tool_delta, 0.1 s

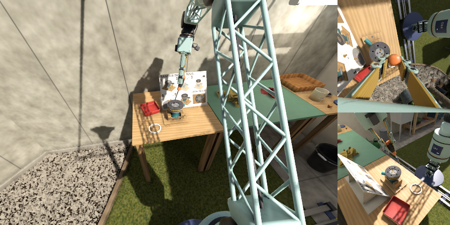R 78 432 798, -12 91 -39, -19 -41 -89, 32. Base. Camera 778, 0 67 74, 100 0 0

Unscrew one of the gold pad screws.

R476498502527516506490 B500500500
